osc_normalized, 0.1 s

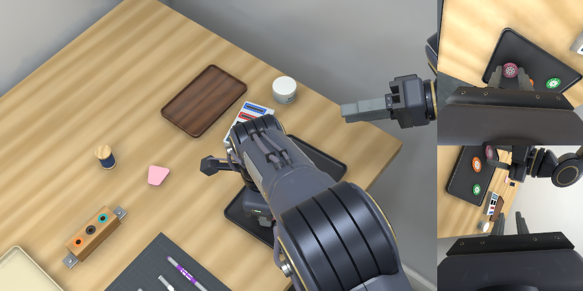R 442 -229 161, 82 47 -32, 11 42 90, 24. L 496 -56 27, -4 -2 -100, 38 -93 0, 35. Camera 240 301 922, 39 -39 -84, -80 -59 -9

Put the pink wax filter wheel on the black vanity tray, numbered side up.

[0.000, 0.000, 0.000, 0.000, 0.000, 0.000, 0.57, -0.004, 0.002, -0.016, 0.000, 0.000, 0.000, 1.00]
